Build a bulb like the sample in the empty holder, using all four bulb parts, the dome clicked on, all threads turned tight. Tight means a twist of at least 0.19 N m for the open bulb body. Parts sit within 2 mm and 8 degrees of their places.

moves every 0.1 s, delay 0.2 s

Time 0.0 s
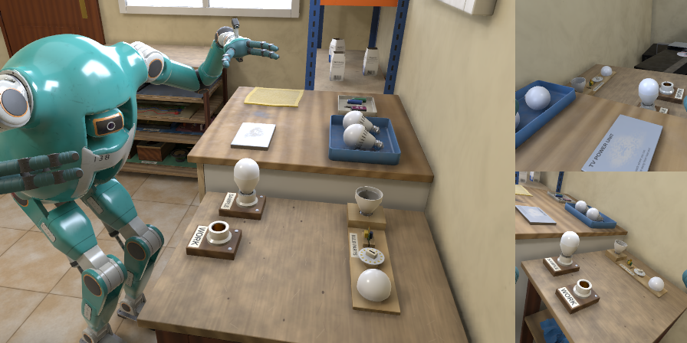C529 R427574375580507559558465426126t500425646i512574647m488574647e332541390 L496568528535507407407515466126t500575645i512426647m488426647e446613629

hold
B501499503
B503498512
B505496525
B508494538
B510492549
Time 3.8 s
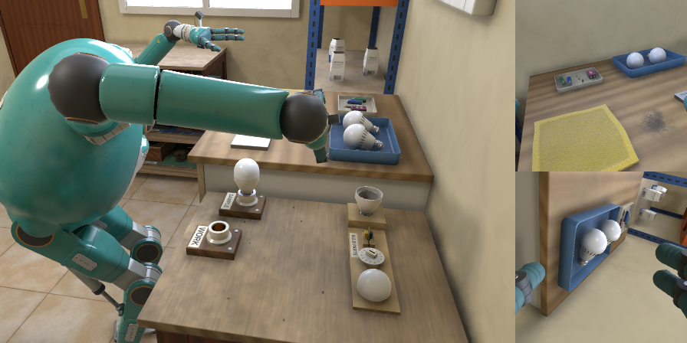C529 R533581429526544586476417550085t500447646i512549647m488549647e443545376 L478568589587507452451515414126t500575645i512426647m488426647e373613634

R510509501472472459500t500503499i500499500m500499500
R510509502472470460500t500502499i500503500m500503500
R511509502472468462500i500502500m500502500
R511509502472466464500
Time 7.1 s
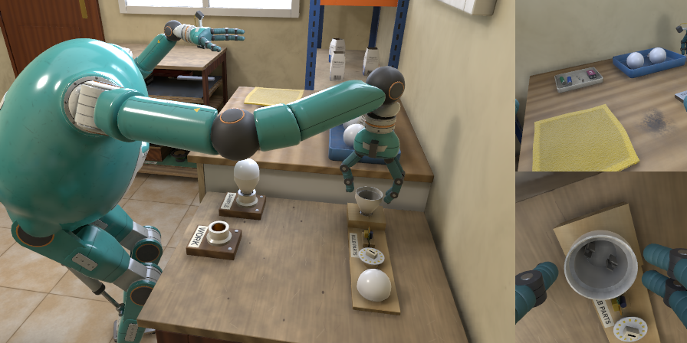C529 R563618430501600500591499459064t500458645i512540647m488540647e492576409 L478569589587507452451515414126t500575645i512426647m488426647e374613634

Rt500505500i500495500m500495500
Rt500505500i500495500m500495500
Rt500499500i500499500m500495500
Rt500508499i500495499m500495499
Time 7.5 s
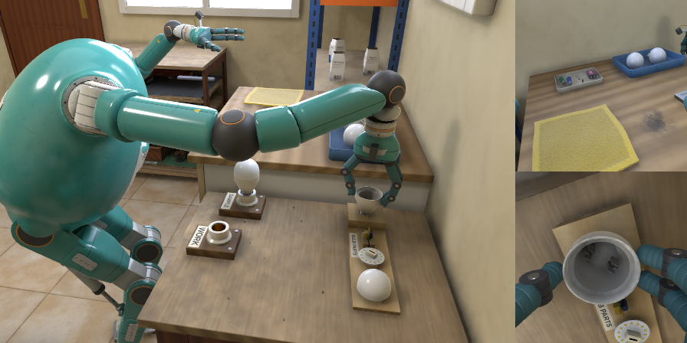C529 R563619429500600500591500458053t500464645i512534647m488534647e492576409 L478568589587507452451515414126t500575645i512426647m488426647e374613634

Rt500517497i500488498m500489498
Rt500525493i500483496m500484496
Rt500522494
R500499500t500523494i500481496m500482496
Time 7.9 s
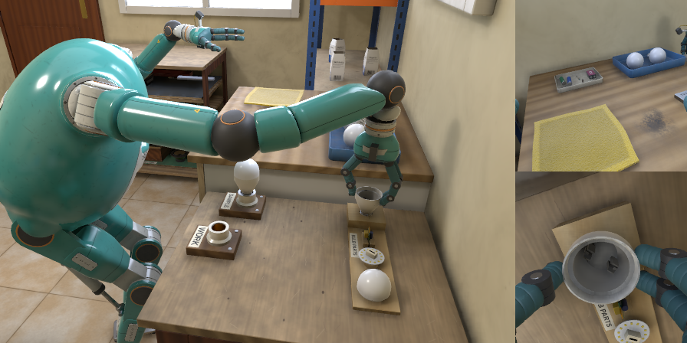C529 R563619429501600500591500458050t500465646i512533646m488533647e492576409 L478568589587507452451515414126t500575645i512426647m488426647e374613634

R500491500m500481496
R500482500
R497471499500499499500
R492465498499498497500
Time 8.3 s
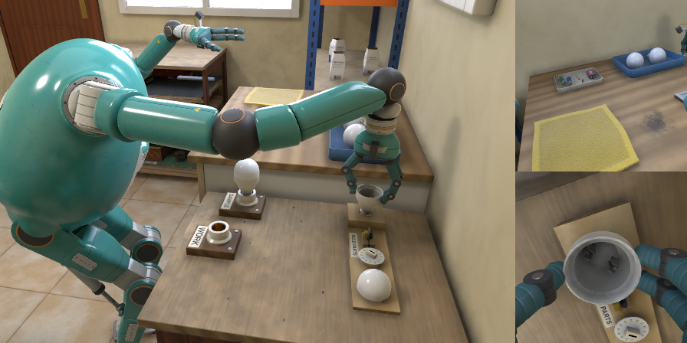C529 R563617429500600500591500458049t500466645i512533646m488533647e492575409 L478568589587507452451515414126t500575645i512426647m488426647e374613634

R483471494499497493500
R474483491498496490500
R470489489498496488500
R467491490497495486500
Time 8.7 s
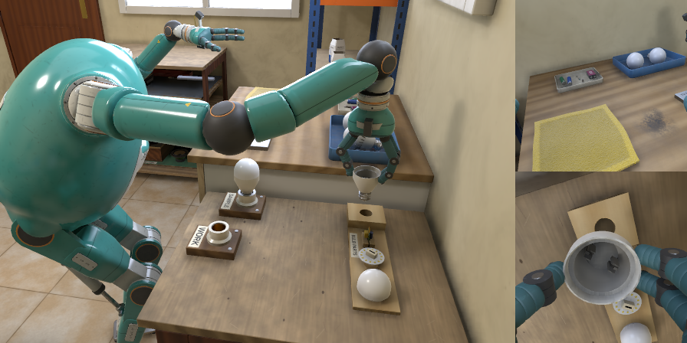C529 R558605428508600499592492461049t500466645i512533646m488533647e489571404 L478569589587507452451515414126t500575645i512426647m488426647e373613634

R462494489495494484500
R457497487493493483500
R451498485493492486500
R443499483492490493500
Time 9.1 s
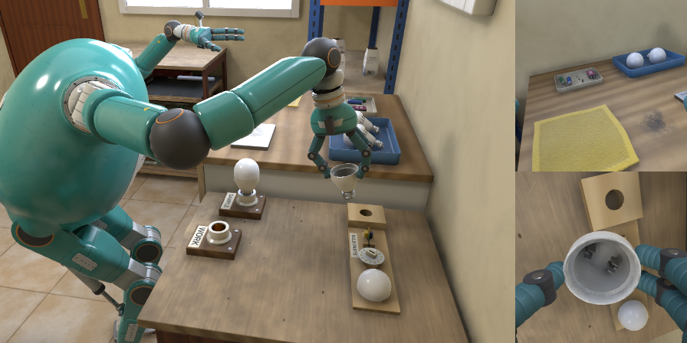C529 R544602423530595494590470470049t500466645i512533646m488533647e472567384 L478568589587507452451515414126t500575645i512426647m488426647e374613633

R438500481492489501500e429443491
R437501480493488507500e434451501
R438501478497489514500e442465505
R440502477502489523500e456479505
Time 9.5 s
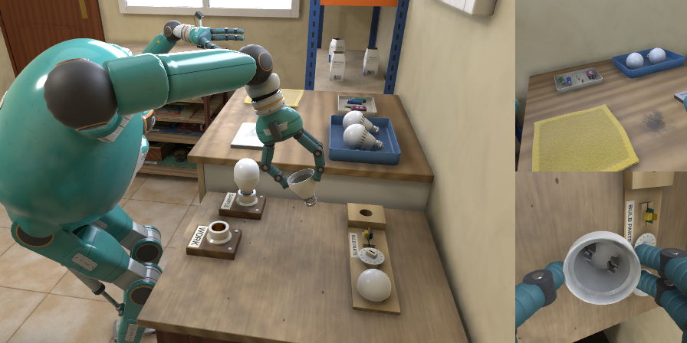C529 R519602415539592488591460487049t500466645i512533646m488533647e442546375 L478568589587507452451515414126t500575645i512426647m488426647e374613633

R444503478506490527500e469489503
R449504480507491523500e474498500
R458503483506493516500e477507496
R471502489504496509500e482511494
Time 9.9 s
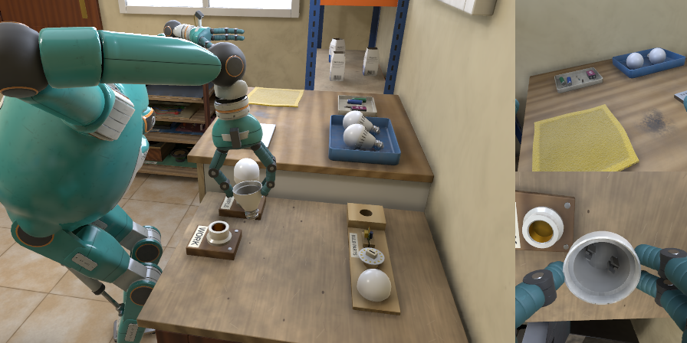C529 R493603406510599496599490501049t500466645i512533646m488533647e422535377 L478568589587507452451515414126t500575645i512426647m488426647e374613634

R484502494502498504500e489509496
Re496504498
R499500499
hold
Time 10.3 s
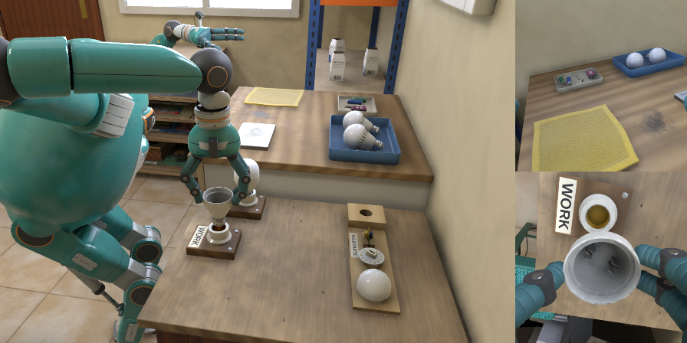C529 R482604402499600502600501506049t500466645i512533646m488533647e413538375 L478569589587507452451515414126t500575645i512426647m488426647e373613633

hold
R500502505
R499504510
R498509515
R497514516500500499500
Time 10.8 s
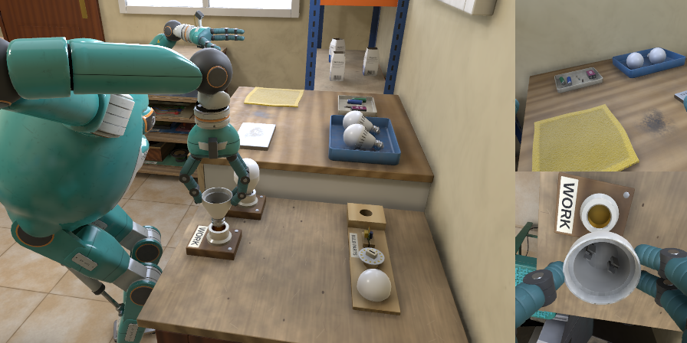C529 R482604403499600501600501506049t500466645i512533646m488533647e413538375 L478568589587507452451515414126t500575645i512426647m488426647e373613633

R498517511
R500517504
R500514500
R500509499500502500500
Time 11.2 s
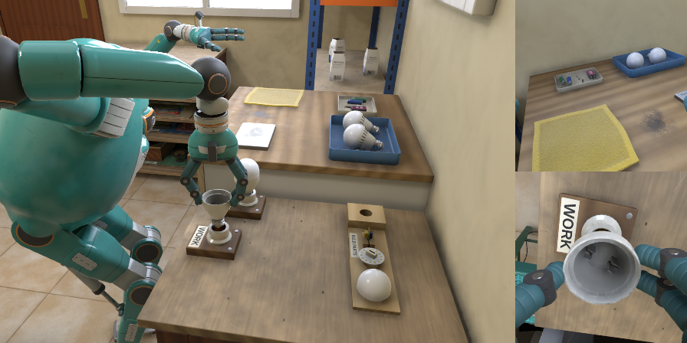C529 R481610409500600501600500507049t500466645i512533646m488533647e415538375 L478568589587507452451515414126t500575645i512426647m488426647e373613633

R500503500500513500500
R500501500500527500500
R500501500500541500500e499496503
R500500500500552500500
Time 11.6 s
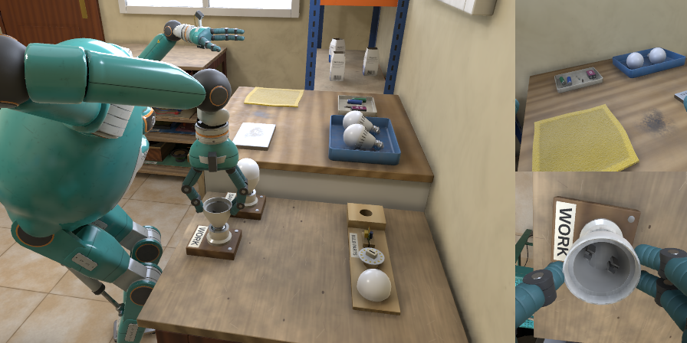C529 R481614409500600501600500499049t500466645i512533647m488532647e416538375 L478568589587507452451515414126t500575645i512426647m488426647e373613633

R501500500501557500500
R501500500501558500500
R501500500500558500500e501491506
R501501500500558500500
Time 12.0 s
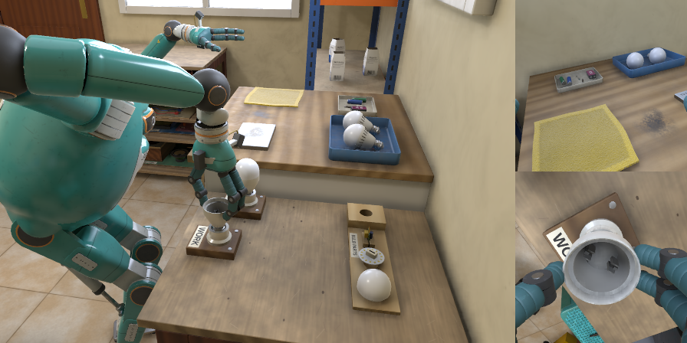C529 R481614409501600501575500434049t500466645i512532647m488532647e416535377 L478568589587507452451515414126t500575645i512426647m488426647e374613634

R501501500500558500500
R501500500501558500500
R501500500501558500500e502488508
R501501500500558500500e502496502
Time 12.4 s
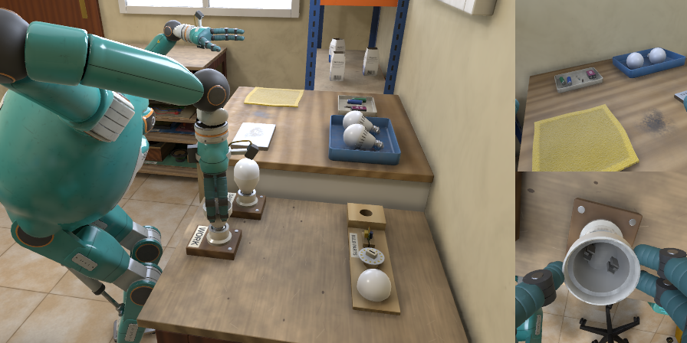C529 R481614409501600500500500400049t500466645i512532647m488532647e416530380 L478568589587507452451515414126t500575645i512426647m488426647e374613634

R501501500500558500500e502502498
R501500500501558500500e501503498
R501500500501558500500e501505496
R501500500500558500500e501507495
